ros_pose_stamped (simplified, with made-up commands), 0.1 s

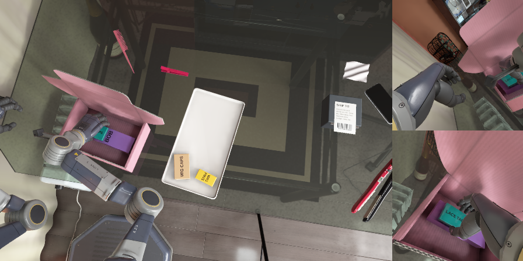R 547 33 814, 2 -1 -100, 96 -26 2, 56, tips 14 17 124, 21 95 127, 4 81 125, -12 83 122, -28 86 109. L 520 212 1003, 33 -9 -94, -91 24 -34, 35, tips 15 -22 124, 21 -72 126, 4 -72 125, -12 -73 122, -27 -75 109. Base. Camera 282 -375 1919, 26 3 -96, 10 -99 -1
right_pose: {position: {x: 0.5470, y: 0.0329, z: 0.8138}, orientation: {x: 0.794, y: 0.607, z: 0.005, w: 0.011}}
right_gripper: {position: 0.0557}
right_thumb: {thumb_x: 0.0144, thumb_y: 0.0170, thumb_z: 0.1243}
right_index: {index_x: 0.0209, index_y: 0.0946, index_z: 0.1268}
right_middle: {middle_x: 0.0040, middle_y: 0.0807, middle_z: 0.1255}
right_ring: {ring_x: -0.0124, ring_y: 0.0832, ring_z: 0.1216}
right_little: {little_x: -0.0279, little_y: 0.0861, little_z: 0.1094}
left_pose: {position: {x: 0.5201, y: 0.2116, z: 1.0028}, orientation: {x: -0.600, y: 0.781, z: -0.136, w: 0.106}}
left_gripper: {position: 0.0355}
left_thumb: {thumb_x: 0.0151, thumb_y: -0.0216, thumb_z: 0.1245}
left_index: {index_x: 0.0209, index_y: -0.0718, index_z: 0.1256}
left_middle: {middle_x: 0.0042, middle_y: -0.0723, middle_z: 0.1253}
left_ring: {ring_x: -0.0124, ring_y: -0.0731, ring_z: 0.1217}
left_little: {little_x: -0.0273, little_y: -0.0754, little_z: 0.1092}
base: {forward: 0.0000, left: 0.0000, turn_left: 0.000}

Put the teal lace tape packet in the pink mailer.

right_pose: {position: {x: 0.5467, y: 0.0322, z: 0.8071}, orientation: {x: 0.795, y: 0.607, z: 0.006, w: 0.011}}
right_gripper: {position: 0.0412}
right_thumb: {thumb_x: 0.0133, thumb_y: 0.0250, thumb_z: 0.1233}
right_index: {index_x: 0.0210, index_y: 0.0946, index_z: 0.1267}
right_middle: {middle_x: 0.0043, middle_y: 0.0734, middle_z: 0.1244}
right_ring: {ring_x: -0.0125, ring_y: 0.0838, ring_z: 0.1215}
left_pose: {position: {x: 0.5200, y: 0.2115, z: 1.0028}, orientation: {x: -0.600, y: 0.781, z: -0.135, w: 0.106}}
left_thumb: {thumb_x: 0.0152, thumb_y: -0.0216, thumb_z: 0.1245}
left_index: {index_x: 0.0209, index_y: -0.0720, index_z: 0.1257}
left_middle: {middle_x: 0.0041, middle_y: -0.0722, middle_z: 0.1254}
left_ring: {ring_x: -0.0125, ring_y: -0.0730, ring_z: 0.1217}
left_little: {little_x: -0.0272, little_y: -0.0752, little_z: 0.1092}
